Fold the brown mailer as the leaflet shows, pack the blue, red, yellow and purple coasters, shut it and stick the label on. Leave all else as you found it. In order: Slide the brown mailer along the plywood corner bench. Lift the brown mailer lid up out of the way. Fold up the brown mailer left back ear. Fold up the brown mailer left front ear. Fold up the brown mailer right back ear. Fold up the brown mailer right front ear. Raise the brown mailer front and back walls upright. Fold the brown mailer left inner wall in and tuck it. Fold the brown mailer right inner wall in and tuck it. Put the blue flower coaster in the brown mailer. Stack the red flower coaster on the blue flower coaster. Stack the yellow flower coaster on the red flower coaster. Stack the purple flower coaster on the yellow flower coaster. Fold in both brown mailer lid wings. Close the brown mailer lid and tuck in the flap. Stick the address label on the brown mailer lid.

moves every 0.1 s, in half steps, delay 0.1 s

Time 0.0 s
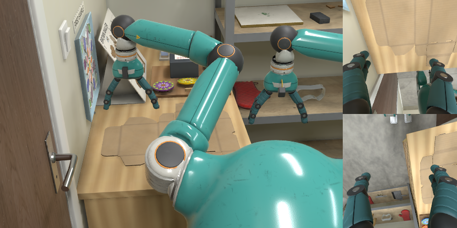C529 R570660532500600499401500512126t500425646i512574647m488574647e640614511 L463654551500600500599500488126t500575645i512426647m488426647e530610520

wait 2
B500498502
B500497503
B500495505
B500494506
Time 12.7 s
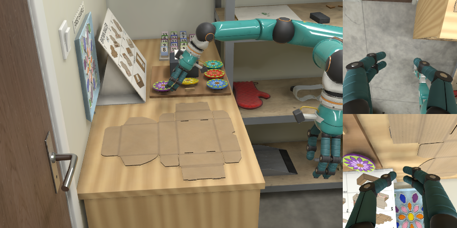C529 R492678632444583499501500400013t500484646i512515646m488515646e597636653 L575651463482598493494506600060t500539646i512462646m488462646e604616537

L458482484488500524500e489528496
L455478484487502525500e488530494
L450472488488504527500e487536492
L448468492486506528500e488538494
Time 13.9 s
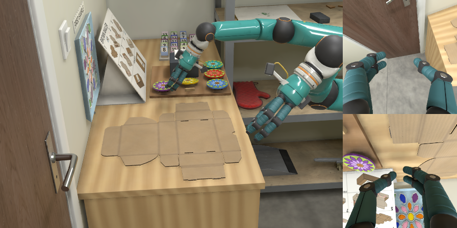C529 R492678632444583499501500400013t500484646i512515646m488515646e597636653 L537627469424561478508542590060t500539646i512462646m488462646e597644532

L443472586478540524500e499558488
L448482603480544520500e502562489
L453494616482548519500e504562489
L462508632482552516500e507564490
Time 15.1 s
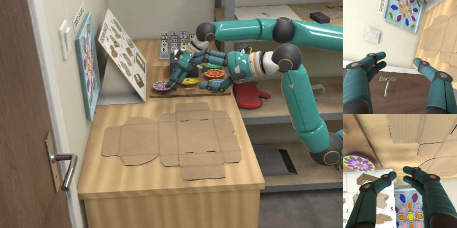C529 R492678632444583499502500400013t500484646i512515646m488515646e597636653 L512622526410529534535592516060t500539646i512462646m488462646e599672509

L474526565455538517500e503476438
L488532607452542509500e493462475
L498542620451542505500e489458496
L501552607452540504500e490458500
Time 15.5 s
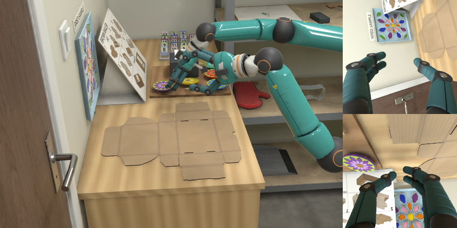C529 R492678633444583499501500400013t500484646i512515646m488515646e597636653 L508631547421536550523592469060t500539646i512462646m488462646e598665495

L501558587455536504500e492458499
L501562567457534503500e493460500
L499564548458530502500e494460499
L497564532463526501500e496462498
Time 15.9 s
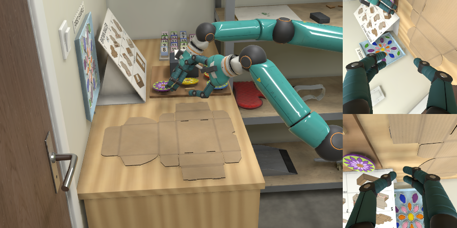C529 R492678632444583499501500400013t500484646i512515646m488515646e597636653 L508645563434552554509577437060t500539646i512462646m488462646e596656496

L495564516467524500500e496464498
L492562506469520499500e497466500
L490558493470518500500e499470498
L489552483472516499500e500470497
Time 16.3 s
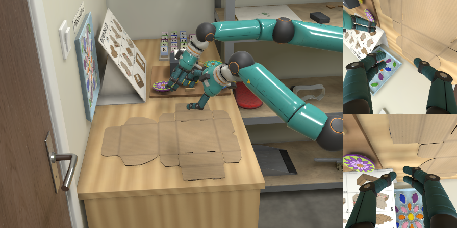C529 R492678632444583499501500400013t500484646i512515646m488515646e597636653 L507659565442565549498559419060t500539646i512462646m488462646e596649495

L486546475476512498500e502468496
L485542467479510499500e500474497
L485536464480508500500e500478497
L485532461480506500500e504476495
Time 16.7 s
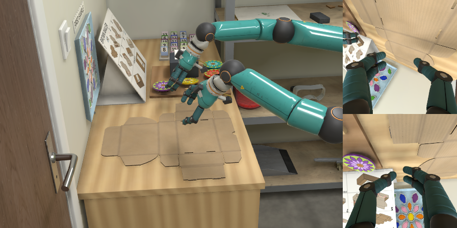C529 R492678632444583499501500400013t500484646i512515646m488515646e597636653 L504669558446573542491544411060t500539646i512462646m488462646e596643494

L484526457483506501500e500480497
L484520457486504501500e500484497
L486516458486502501500e504482495
L487512460487502502500e502482493
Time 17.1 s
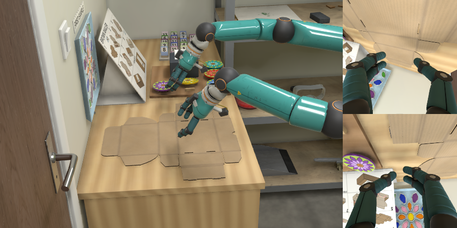C529 R492678632444583499501500400013t500484646i512515646m488515646e597636653 L501674549447577534488533406060t500539646i512462646m488462646e596639494

L487508462488502501500e505486496
L489506466490502500500e501486502
L491506469493500500500e500486500
L491504472494500502500
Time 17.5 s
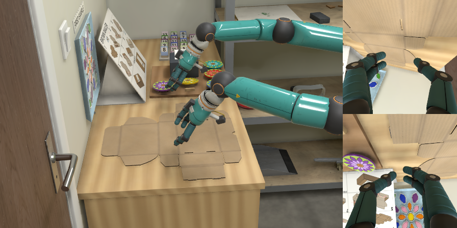C529 R492678632444583499501500400013t500484646i512515646m488515646e597636653 L498675541446579529487526404060t500539646i512462646m488462646e597636493

L493504478494500502500
L495504484
L497498490497500500500
L498498494
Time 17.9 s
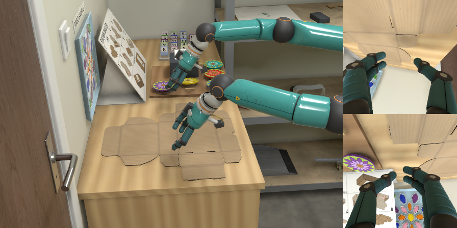C529 R492678632444583499501500400013t500484646i512515646m488515646e597636653 L497676537446580527486523404060t500539646i512462646m488462646e597636493

hold
hold
R490540487500498500500 L501538479500498500500e506508478
R482576476500494500500 L503574458500496500500
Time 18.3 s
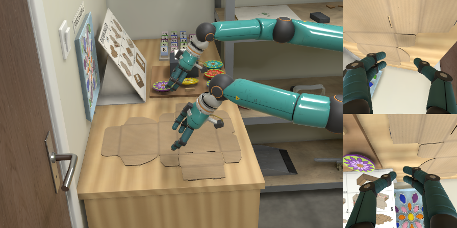C529 R492678632444583499502500400013t500484646i512515646m488515646e597636653 L497676536446580527486523404060t500539646i512462646m488462646e597636493

R486580478 L501578459500496500500
R493556488500498500500 L503556478501498502500
R504540499 L511538492500498500500
R513524500 L516524498
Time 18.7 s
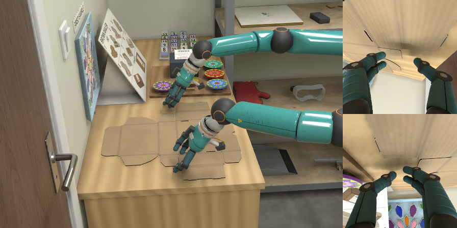C529 R490695628444583497505500400013t500484646i512515646m488515646e595645648 L498692529445580525489523403060t500539646i512462646m488462646e599643485

R527514502e515494546 L527516499
R542514503i500501501 L541514501
R552514503 L553512500t500501500
R558514501i500503502 L558512501
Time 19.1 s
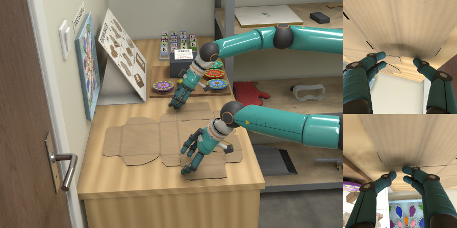C529 R496695628443582497504500400012t500484646i512513645m488515646e597643656 L504692529444579524489522403059t500538645i512462646m488462646e601642479

R562514503i500504502 L560512500t500502500e526486452
R562512503e528488549 L562512498e526484455
R562512503i500505503 L562512498t500503500e525488461
R561514501i500506503 L562512498e527488462
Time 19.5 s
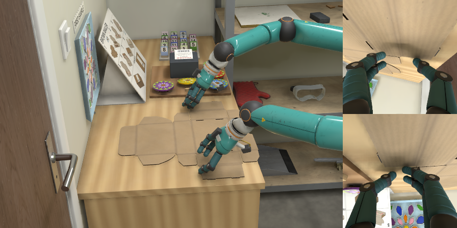C529 R510695628443582497504499400013t500484646i512513646m488515646e605640671 L518693529444579524489522403059t500538645i512462646m488462646e607637467

R562514503 L562512498t500503501
R564514502 L562512498t500503501
R564516502i500505502 L562512498
R560516502i500505502 L559512498t500503501
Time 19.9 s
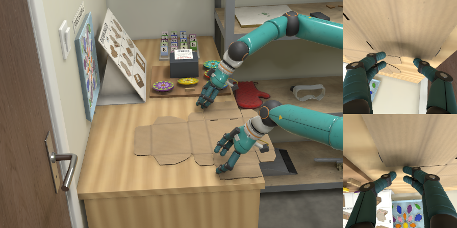C529 R523695628443582497505499400013t500484646i512514646m488515646e611638679 L531692529444579525488522403059t500539645i512462646m488462646e613635460

R540516503 L539512498
Ri500505502
Lt500503500
hold
R504512499 L499510498
